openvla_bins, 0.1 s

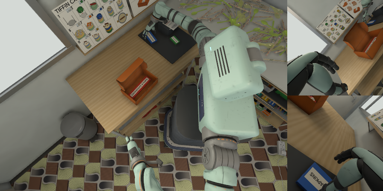R 50 -474 1174, 9 36 93, -86 50 -11, 78, tips 13 -6 105, 18 84 106, 3 85 105. L -51 230 726, -10 6 99, 53 85 0, 36, tips 13 -15 104, 18 -63 106, 4 -63 105. Base. Camera 1764, -9 -35 -93

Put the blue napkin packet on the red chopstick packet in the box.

129 127 129 128 128 128 246 128 128 128 128 128 128 128 128 128 128 128 128 128 128 128 114 128 128 128 128 128 128 128 128 128 128 128 128
